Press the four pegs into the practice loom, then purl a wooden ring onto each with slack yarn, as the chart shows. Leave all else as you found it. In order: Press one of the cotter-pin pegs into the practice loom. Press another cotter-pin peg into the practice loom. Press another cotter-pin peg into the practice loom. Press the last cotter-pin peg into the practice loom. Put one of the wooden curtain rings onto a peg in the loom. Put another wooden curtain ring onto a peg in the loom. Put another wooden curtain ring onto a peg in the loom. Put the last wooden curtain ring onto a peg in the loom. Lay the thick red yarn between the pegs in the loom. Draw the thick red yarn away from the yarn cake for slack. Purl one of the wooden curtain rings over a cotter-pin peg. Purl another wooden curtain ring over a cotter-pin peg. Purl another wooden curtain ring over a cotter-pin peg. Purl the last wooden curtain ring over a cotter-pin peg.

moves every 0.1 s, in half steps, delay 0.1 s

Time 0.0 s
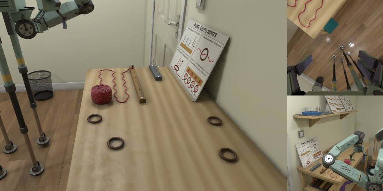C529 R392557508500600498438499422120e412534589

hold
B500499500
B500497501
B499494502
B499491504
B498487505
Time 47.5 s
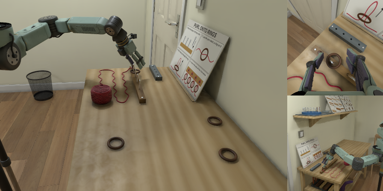C529 R493594515543584534572491431070e383552525

R495474406500502498500
R493500388
R491504385502502498500
R491502385
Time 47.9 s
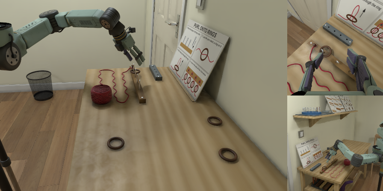C529 R492588496544583534571490430070e390548523

R489504385
R489504385500500498500
R491504387
R491504387500502498500
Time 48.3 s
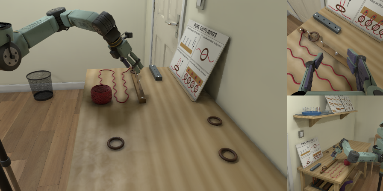C529 R490589473546582535570490430070e403544517

R491504387
R490504383502502498500
R492504383
R491504385
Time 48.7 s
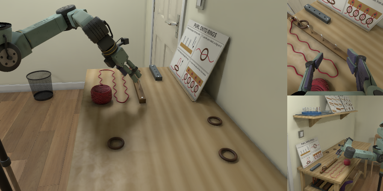C529 R488590449547581535570490429070e419540506

R491504387500502498500
R491504387
R491504387
R490502383500502498500
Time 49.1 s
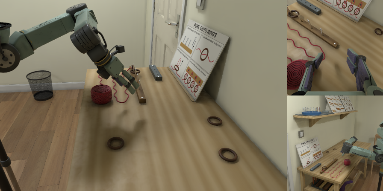C529 R486591426548580535569490428070e435537489

R489502385
R489504385500502498500
R491504387
R491504387502502498500e532476386
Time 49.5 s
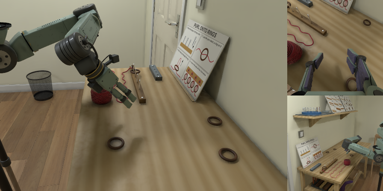C529 R484591403550579536568490428070e447536468

R490502389e524474386
R492500408500502498500e515484407
R495502433e513504435
R496502464
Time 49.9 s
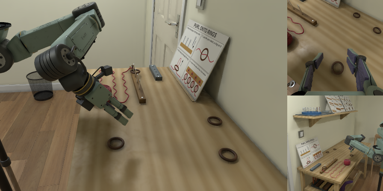C529 R482592382550578537568490427070e451533448

hold
hold
R502500500
hold
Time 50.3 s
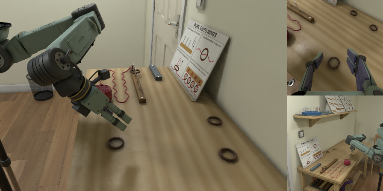C529 R482592379551578536568490427070e451534447

hold
hold
R500520500
R500542498
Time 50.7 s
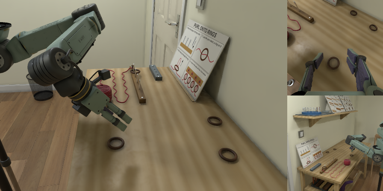C529 R482593379551578536568490427070e452534447

R500562498
R500568498500500498500
R498562498
R498548498
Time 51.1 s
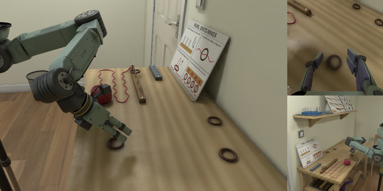C529 R482605378551578536568490427070e453539445

R500532500
R500524500
R500514500
R500506500
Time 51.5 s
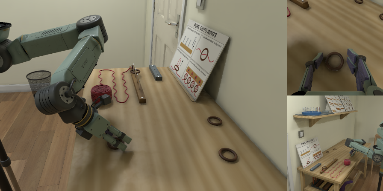C529 R482611378551578536567490427070e455543444

hold
R500500500500500500482
hold
hold
hold
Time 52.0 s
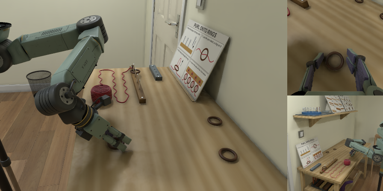C529 R482611378551578536567489427062e455543444

hold
hold
hold
hold
R502482502
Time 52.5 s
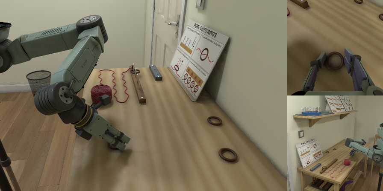C529 R482611378552578536567489427054e455543444

R501456504
R503422507
R500406516
R504412544
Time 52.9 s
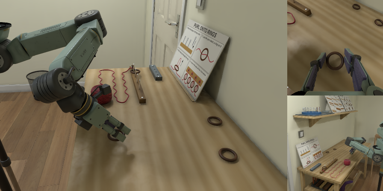C529 R482597380551578536567489427054e452536447

R508434574
R511462597502498500500
R510484607
R512498609
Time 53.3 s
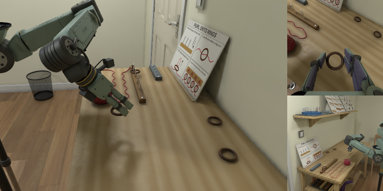C529 R484588398551578536568490427054e446530465

R512500607500498500500
R512500611
R512500611500498500500
R512500609
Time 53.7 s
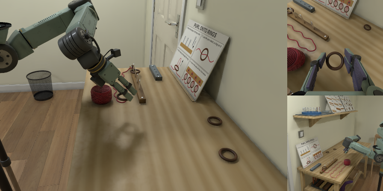C529 R486588420551578536568489428054e435530485

R512500609502498500500
R512500611
R512500609500498500500
R512500611
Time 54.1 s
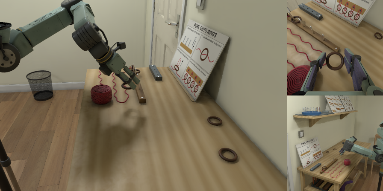C529 R488588440550578537569490428054e425531498

R512500609500498500500
R512500607
R512500609500498500500
R512500611
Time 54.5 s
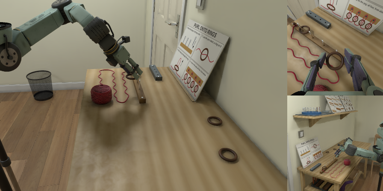C529 R491588465550578537570490429054e405536513

R510500611502498500500
R510500609
R510500607
R512506601500498498500
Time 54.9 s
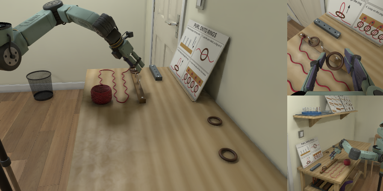C529 R494588487549578538570490430054e392539520

R510514584
R506532546
R504550519
R504560501
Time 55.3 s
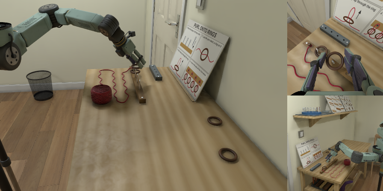C529 R495594499549578539571490430054e387544522

R507560497
R505550497
R502536498
R500520498
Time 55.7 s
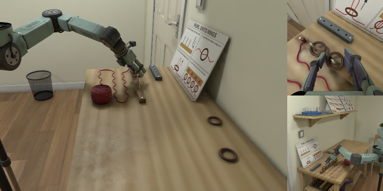C529 R496604499550578539571490430054e389549523

hold
hold
hold
R500500500500500500510
hold
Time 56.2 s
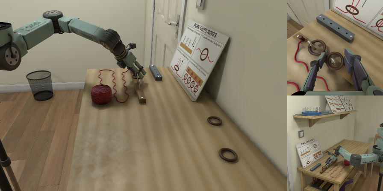C529 R496605499550578539571490430054e389550523

hold
hold
R500496500
R500478500
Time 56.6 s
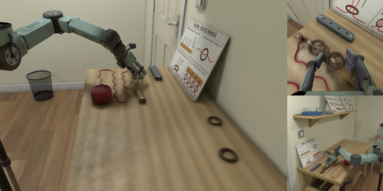C529 R496605498550578539571490430064e389550523

R500456502
R498428502
R492408500500502502506
R467408499500510502500
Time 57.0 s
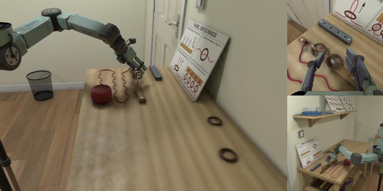C529 R496597499550578539571490430064e388546523

R443418499501516504500
R426428500503520505500
R424436499503522507500
R433450499503520507500
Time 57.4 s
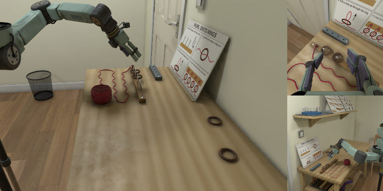C529 R486580498551578535564492424070e377539523

R451464499501514504500
R476480499
hold
R500502500
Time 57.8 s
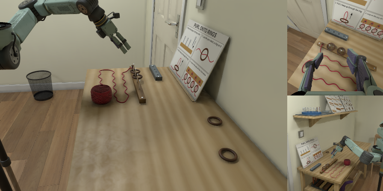C529 R475571498553580530556494417070e365537523

hold
hold
hold
R500500500500502500500 B500498500
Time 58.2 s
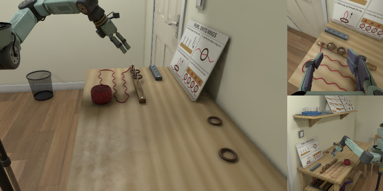C529 R475572498552580530556495417070e365537523

B502493500
B504485499
B506477498
B508470498
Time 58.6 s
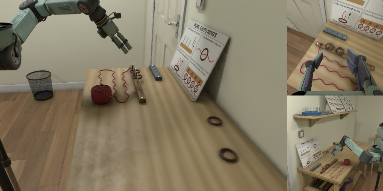C529 R480572495553580529555494417070e369538519

B510464498
B511460497
B511459497
B510459497
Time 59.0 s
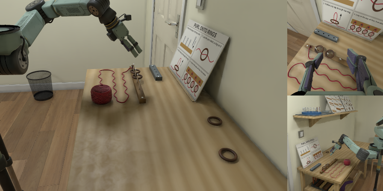C529 R493572483553580529554495416070e383538509

B510461498
B509465498
B508470498
B506476498
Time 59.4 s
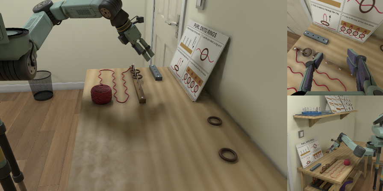C529 R505572472553580529554495416070e395537498

B504484499
B502492500
hold
hold
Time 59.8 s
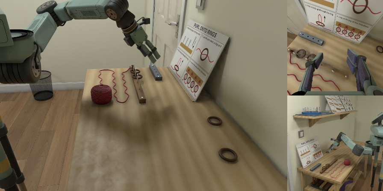C529 R509572469553580529554495416070e399537495

hold
hold
R513504478500504500500
R527508455500508500500
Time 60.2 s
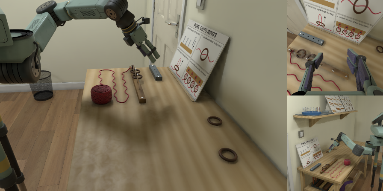C529 R509572468553580528553494415070e399537496

R543514430500514498500
R553518414498518498500
R556520406498518498500
R559520403498518498500
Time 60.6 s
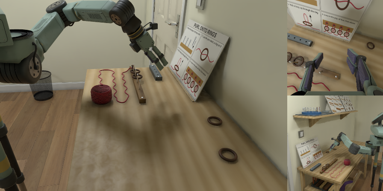C529 R519575452557579522544494410070e414536494

R560520401499520496500
R560520401499520496500
R557520402498520498500
R557518404498520498500
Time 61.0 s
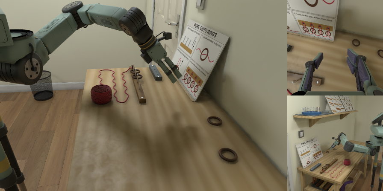C529 R532579431561578514531493405070e432536489

R559520405497520497500
R560520401497520495500
R560520401499520496500
R557518404499518496500
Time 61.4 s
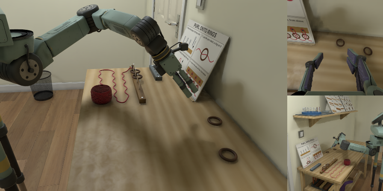C529 R543583411563577504517491402070e449539480

R559518403498520498500
R559520403498520498500
R560522401498520498500
R557520404497518495500
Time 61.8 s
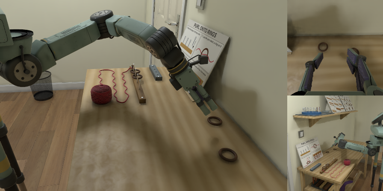C529 R555588391564577495504491401070e464542468

R559518403497520495500
R556518408499518496500
R548516423498516498500
R536512442498512498500
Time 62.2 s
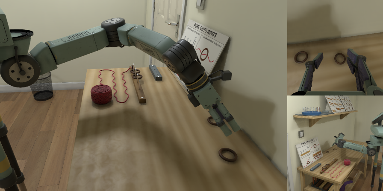C529 R567591372564575487491490401070e476547455

R519506471
R507502489
hold
hold
hold
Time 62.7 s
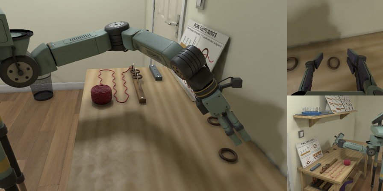C529 R569592368565575484489489401070e478548452

hold
hold
R500498502
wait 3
R502520500
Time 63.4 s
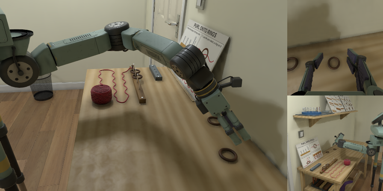C529 R569592369565575484489489401070e477548452

R502542498
R503562497
R501568494
R501562496
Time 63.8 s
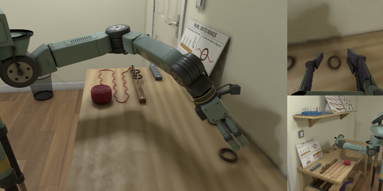C529 R570601368565575485489489401070e479554452

R500548498
R500534500
R498526500
hold
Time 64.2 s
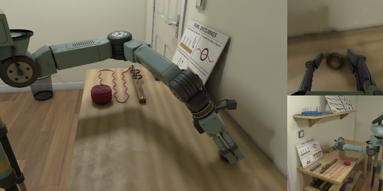C529 R570610368565575485489489401070e479558452

R500506500
hold
R500502500500502500482
hold
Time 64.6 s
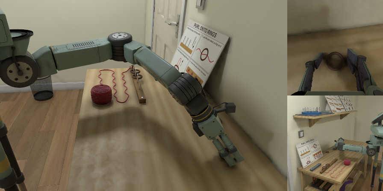C529 R570611368565575484488489401069e479558452

hold
hold
hold
hold
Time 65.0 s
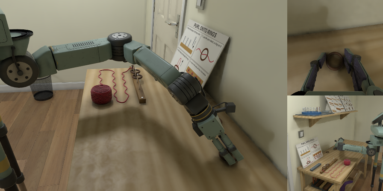C529 R569611367565574483488488401054e479558452

hold
hold
R502482502
R501456504
R497420505e491452504
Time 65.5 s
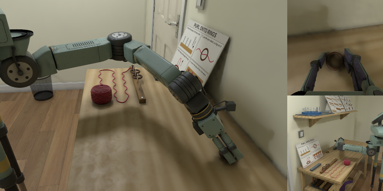C529 R570607368565575484488489401053e479556453

R490404516
R477410540
R461434563500502500500
R451462581
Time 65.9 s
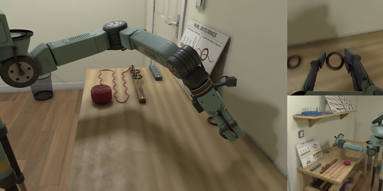C529 R565590375565574484487489401053e473547459

R445486590500504500500
R441500595
R441502595500504502500
R442502593500504502500
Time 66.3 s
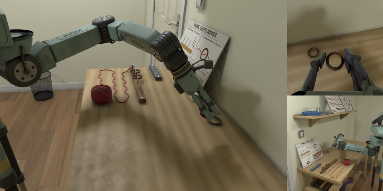C529 R553588394565574482485489402053e458547476

R441500595500504502500
R441502597
R442502593500504500500
R442502593
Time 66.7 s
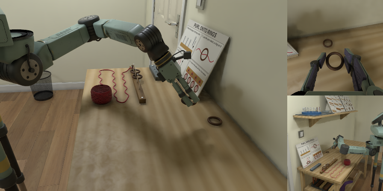C529 R542588411564574481483489402053e444549487

R442500593500504500500
R441502595500504502500
R442502593500504502500
R442502593500504502500
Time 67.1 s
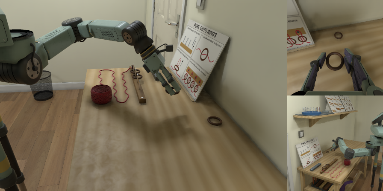C529 R529588432563574479480489403053e417554498

R441502595
R441500595500504500500
R441500595
R441502597500504500500
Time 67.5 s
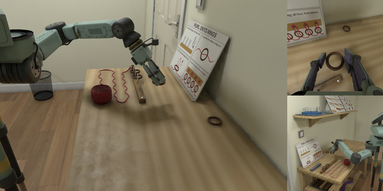C529 R518588449563574477478489403053e401559500

R444502594
R441500597500504502500
R442502591
R448506585500504500500
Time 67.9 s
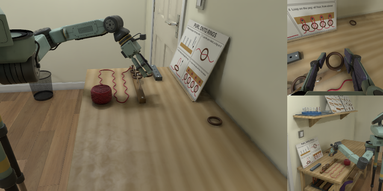C529 R506588469562574475475489404053e384566499

R457514572
R473532547
R489552520502500502500
R504562501
